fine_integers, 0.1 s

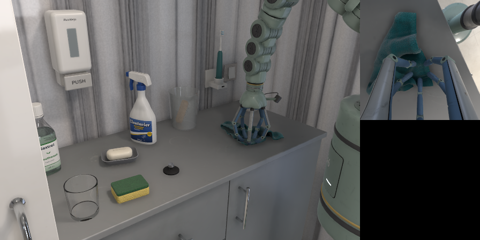R 356 -303 14, 0 0 -100, 61 80 0, 42, tips 0 -27 191, 25 -8 191, 16 22 191, -16 22 191, -26 -8 191. Camera 354 778 535, 23 -89 -39, -97 -25 0
35638,-30327,1407,10029,29767,12,4155,0,-2696,19086,2541,-826,19122,1593,2192,19134,-1580,2174,19142,-2570,-835,19107

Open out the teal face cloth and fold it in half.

35131,-30767,1307,12459,28834,11,4191,0,-2718,19090,2593,-875,19147,1622,2232,19081,-1647,2166,19192,-2674,-836,19134
